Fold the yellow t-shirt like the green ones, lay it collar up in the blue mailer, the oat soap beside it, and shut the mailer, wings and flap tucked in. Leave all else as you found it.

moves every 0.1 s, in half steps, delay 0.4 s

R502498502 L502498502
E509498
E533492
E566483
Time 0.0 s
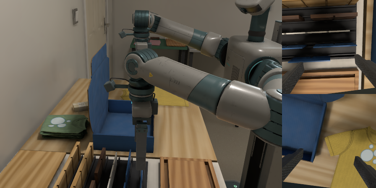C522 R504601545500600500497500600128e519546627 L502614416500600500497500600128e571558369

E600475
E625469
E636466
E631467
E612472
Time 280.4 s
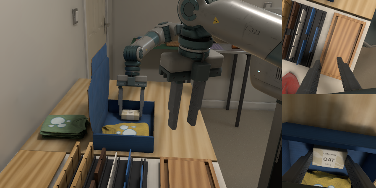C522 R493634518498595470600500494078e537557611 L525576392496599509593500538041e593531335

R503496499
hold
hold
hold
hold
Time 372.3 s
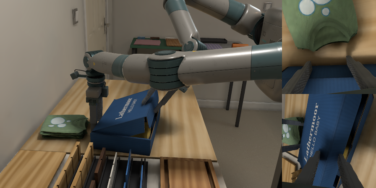C522 R511607484445583503583555495044e536499547 L460632490499600500508500600087e520553430

R496500502
R496500504
R497500508
R497500512
R497500514
R497500516
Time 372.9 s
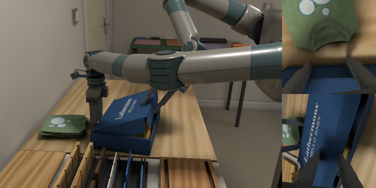C522 R511608484445583503583555495044e536499547 L460632490499600500508500600087e520553430

R497500516
R497500514
R497500514
R497500514
R497500516
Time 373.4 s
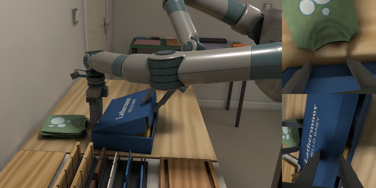C522 R510608486445583503583555495044e536499549 L460632490499600500508500600087e520553430

R497500514
hold
R498500506
hold
hold
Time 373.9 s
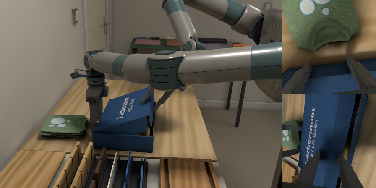C522 R510608489444583503583556495044e536500552 L460632490499600500508501600087e520553430

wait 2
R496500502e500500500
R494500502
R492502501
R490506501
R490508501
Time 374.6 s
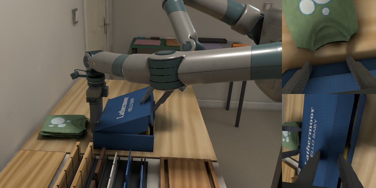C522 R510608490445583503583556495044e536500553 L461632490499600500507500600087e520553430

R494510500
R496512500
R498512500
R498512500
R498512500
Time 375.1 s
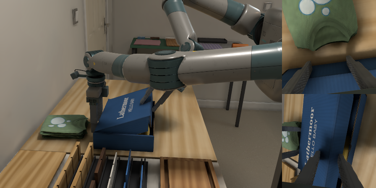C522 R509609490445583503583555495044e536500553 L461632490499600500507500600087e520553430

R498514500
R500514500
R500514500
R500514500
R500514500
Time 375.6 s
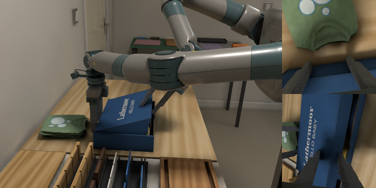C522 R510612490445583503583555495045e535502552 L461632490499600500507500600087e520553430

R500514500
R500514500
R498512500
R498510500
hold
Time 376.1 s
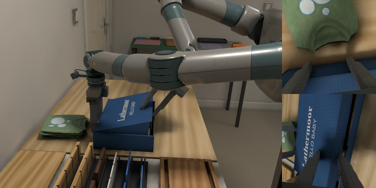C522 R510615490444583503583556495045e534505551 L461632490499600500507500600087e520553430

hold
hold
hold
R502502500500500500506e500500496
R506504500500500500514
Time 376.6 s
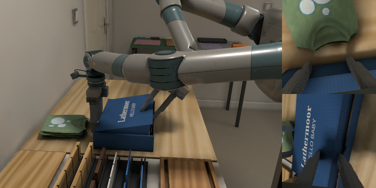C522 R511617490444583503583556495045e533507551 L461632490499600500507500600087e520553430

R512504499
R516502499500500500508
R518502499
R514502499
R510502499
hold
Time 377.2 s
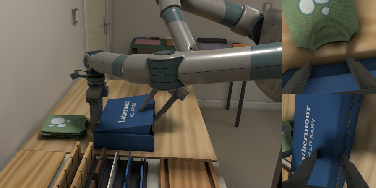C522 R511618490444583503583556495067e533507550 L461632490499600500507500600087e520553430

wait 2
R502500500
hold
R502504500
R504506500
R504510500
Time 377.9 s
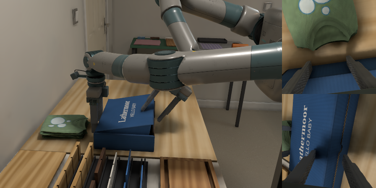C522 R513618490444583503583556495067e533508549 L461632490500600500507500600087e520553430

R504514500
R504514500
R504514500
R504516500
R502516500
R502516500
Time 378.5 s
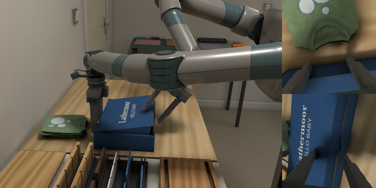C522 R513620490444583503583556495067e532509549 L461632490500600500507500600087e520553430

R502514500
R502514502
R502514502
R502514500
R504514500e498510496
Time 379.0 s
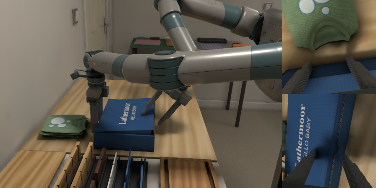C522 R514623490444583503583556495067e531512548 L461632490500600500507500600087e520553430

R504512500
hold
R502506500
hold
hold
